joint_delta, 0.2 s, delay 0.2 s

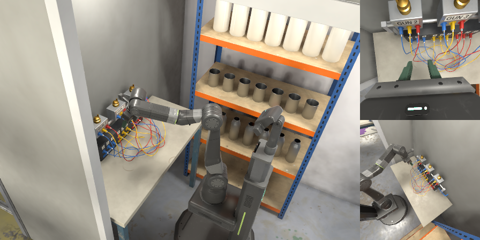R joints -26 17 60 -9 83 26, 564 135 1108, 37 0 -93, 0 -100 0, 40. Torso joints 265. Base. Camera -249 1150 2256, 33 -68 -66, -88 -47 4

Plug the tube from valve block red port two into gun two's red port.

done
